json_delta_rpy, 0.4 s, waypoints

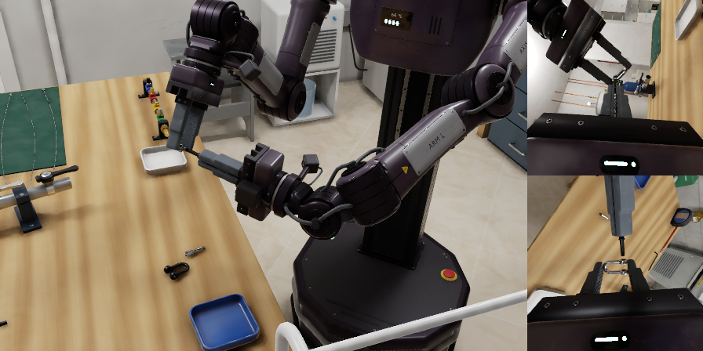R 605 -254 159, 55 -3 -83, 83 6 55, 39. L 621 -194 154, -2 -99 14, 0 -14 -99, 2. Camera 1267 219 665, -73 -36 -58, -44 90 1

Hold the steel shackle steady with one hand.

{"right": {"position": {"x": 0.0, "y": 0.0, "z": 0.1}, "grip": 0.00}, "left": {"position": {"x": 0.4, "y": -8.6, "z": 0.6}, "grip": 0.00}}
